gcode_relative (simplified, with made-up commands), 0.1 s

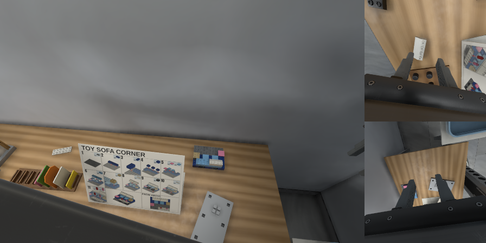R 420 -359 454, 0 0 -100, -97 -22 0, 42. L 106 476 95, -1 1 -100, 95 -32 -1, 48. Base. Head 15 52. Camera 123 20 858, 59 16 -79, 26 -97 0

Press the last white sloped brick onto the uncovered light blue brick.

T2 G91 G1 X-3.7 Y0.0 Z-11.1 A-0.1 B0.3 C0.4 S47.5
